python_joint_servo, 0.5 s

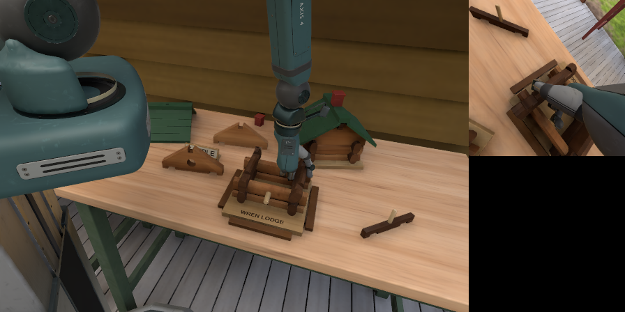R joints -13 58 108 14 132, 505 119 894, 29 53 -80, -39 -70 -60, 0, tips 74 74 85, 22 53 78, 6 34 82. Torso joints 834. Base. Camera 132 -428 1375, 30 76 -57, 93 -35 2
arm.servo_j([-0.229, 1.016, 1.891, 0.237, 2.303])
arm.gripper.move(0.000)
arm.move_thumb(0.074, 0.074, 0.085)
arm.move_index(0.022, 0.053, 0.078)
arm.move_middle(0.006, 0.034, 0.082)
torso.move(0.834)
base.move(0.000, 0.000, 0.000)

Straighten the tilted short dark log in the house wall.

arm.servo_j([-0.224, 1.039, 1.874, 0.229, 2.298])
arm.move_thumb(0.073, 0.072, 0.083)
